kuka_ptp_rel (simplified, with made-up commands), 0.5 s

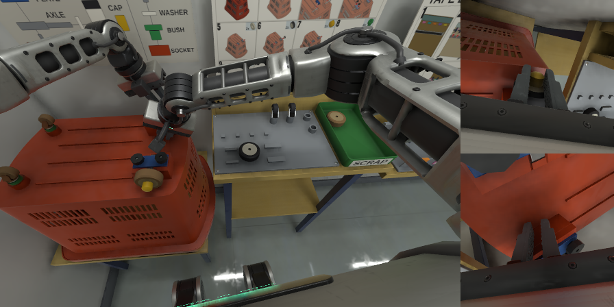R joints 83 9 -102 85 -117 50 -82, 504 97 840, 38 39 -84, 10 89 45, 13. L joints 84 17 -92 48 -79 69 -158, 615 96 860, 11 -31 -95, -12 -95 29, 21. Torso joints 369. Base. Head -11 53. Camera 112 -15 1234, 59 -11 -80, -19 -98 0

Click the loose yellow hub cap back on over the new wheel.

R: PTP_REL {A1 0.05, A2 0.21, A3 -0.02, A4 0.41, A5 -0.19, A6 0.06, A7 0.24}
R: GRIP(13.3)
L: PTP_REL {A1 0.30, A2 4.06, A3 -0.72, A4 8.27, A5 -1.18, A6 -1.23, A7 4.35}
L: GRIP(0.0)
